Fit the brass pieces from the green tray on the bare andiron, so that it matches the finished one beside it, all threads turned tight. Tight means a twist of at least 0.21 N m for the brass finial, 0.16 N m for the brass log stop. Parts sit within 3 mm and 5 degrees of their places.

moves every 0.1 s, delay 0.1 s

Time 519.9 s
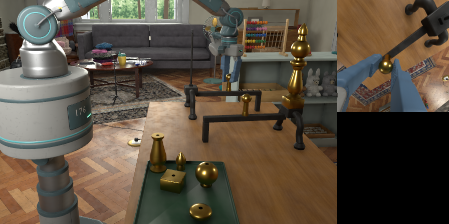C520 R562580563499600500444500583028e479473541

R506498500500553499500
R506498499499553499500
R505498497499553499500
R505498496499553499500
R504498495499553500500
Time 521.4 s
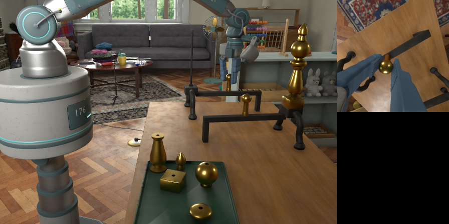C520 R567580557501600500566500425028e481476538

R497497498500513500500
hold
hold
R498497499500500500518
hold
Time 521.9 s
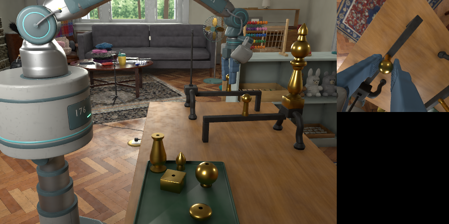C520 R566580557500600499544499410028e481475537

hold
R499499500
R500499500501498500500
R502499499501485500500
R504499499500470500500
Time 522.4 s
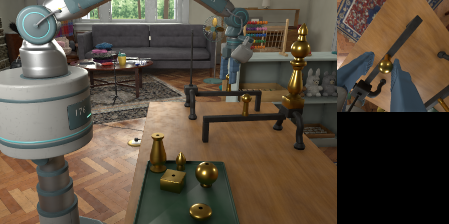C520 R566580557500600500545500411046e481475537

R504499502500458500500
R504499506500450500500
R503498508500447500500
R501498508500447500500
R498499508500447500500
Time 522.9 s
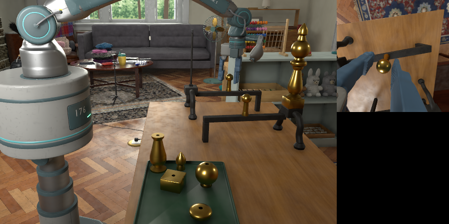C520 R569580559500600500595500470046e483480538

R497498508501447499500
R496498508501447499500
R494498507500447500500
R492499506500447500500
R491498505501447500500
